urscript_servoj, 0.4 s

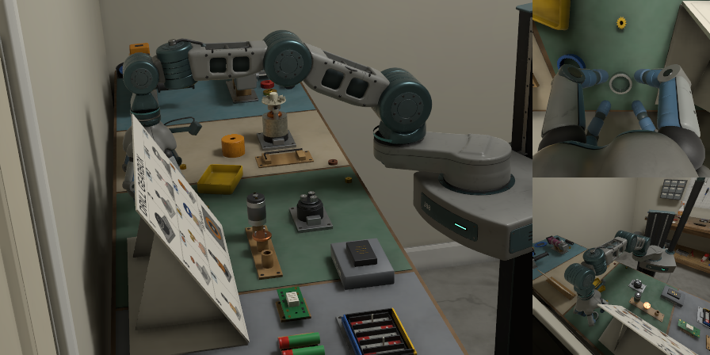R joints 49 -30 56 41 -1 83 -44, 668 -291 55, 0 0 -100, 90 44 0, 64, tips 0 -42 157, 42 0 158, 0 41 157, -41 0 157. Torso joints 591. Base. Camera 1201 1320 838, -40 -82 -41, -88 46 -6
servoj([0.8510, -0.5260, 0.9814, 0.7167, -0.0138, 1.4458, -0.7667])
rq_move(154)
set_thumb([0.000, -0.042, 0.157])
set_index([0.042, 0.000, 0.158])
set_middle([0.000, 0.041, 0.157])
set_ring([-0.041, 0.000, 0.157])
set_torso([0.591])
set_base([0.000, 0.000, 0.0000])

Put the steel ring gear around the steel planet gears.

servoj([0.8613, -0.5398, 1.0264, 0.7508, -0.0076, 1.3676, -0.7696])
set_thumb([0.000, -0.041, 0.157])
set_index([0.043, 0.000, 0.158])
set_middle([0.000, 0.042, 0.158])
set_ring([-0.042, 0.000, 0.158])
